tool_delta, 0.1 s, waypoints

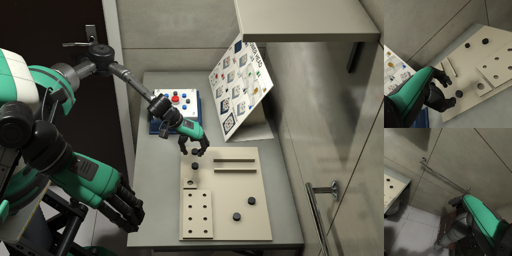R -145 607 435, 0 100 0, 98 0 -19, 96, tips 15 -12 123, 21 106 124, 4 106 125, -13 107 122, -28 104 102. L 11 1060 996, 1 100 0, -100 1 1, 33, tips 15 -23 125, 23 -71 126, 6 -72 125, -10 -40 66, -22 -39 60. Base. Camera 1154, 1 69 72, 100 -1 0

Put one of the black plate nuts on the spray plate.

R500499500500500500500t500500500 L496492544501500499500t500500500m500501501r500500499l500500500 B500500500
